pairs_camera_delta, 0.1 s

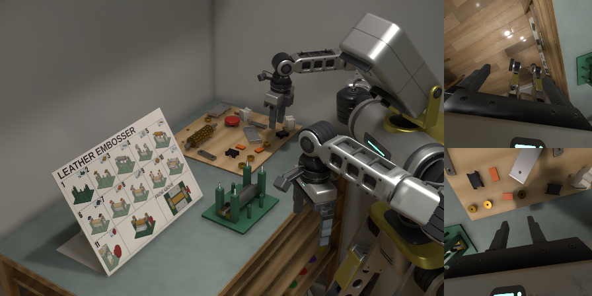R 180 -85 1934, -5 84 54, 58 -41 70, 40. L 189 161 1252, 1 86 51, -32 -48 81, 110. Base. Camera 1045, -1 -86 -51

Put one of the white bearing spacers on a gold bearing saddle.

R: position x=+26 y=-25 z=+57 rotation rx=-0.7 ry=+16.4 rz=+8.0 | L: position x=+0 y=+0 z=+0 | base forward=+0 left=+0 turn_left=+0.0
